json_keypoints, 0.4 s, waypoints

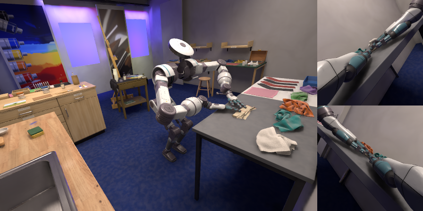R 594 61 745, 37 23 -90, 78 45 43, 35, tips 72 128 92, 38 177 119, 6 190 125. L 597 241 746, 37 -21 -91, -79 45 -42, 36, tips 73 -128 92, 37 -177 119, 6 -191 124. Base. Camera 1107 -1068 1407, -72 57 -41, 65 76 -8
{"right": {"points": [549.5, 33.1, 853.2, 572.1, 48.1, 733.1, 615.1, 73.2, 757.1], "thumb": [71.9, 128.0, 91.6], "index": [37.6, 177.2, 119.4], "middle": [6.3, 190.2, 125.2]}, "left": {"points": [553.3, 266.7, 854.3, 575.3, 253.6, 733.8, 619.2, 228.5, 757.5], "thumb": [72.7, -128.0, 91.6], "index": [37.5, -177.5, 119.4], "middle": [6.5, -191.0, 124.3]}, "base": [0.0, 0.0, 0.000]}

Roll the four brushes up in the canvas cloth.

{"right": {"points": [566.6, 33.0, 852.7, 588.7, 47.8, 732.4, 631.9, 73.1, 756.3], "thumb": [72.0, 128.0, 91.6], "index": [37.7, 177.6, 119.2], "middle": [6.3, 189.6, 125.9]}, "left": {"points": [570.2, 266.3, 853.8, 592.2, 253.1, 733.4, 635.3, 228.3, 756.5], "thumb": [72.2, -128.1, 91.6], "index": [37.4, -177.5, 119.4], "middle": [6.4, -189.1, 126.5]}}
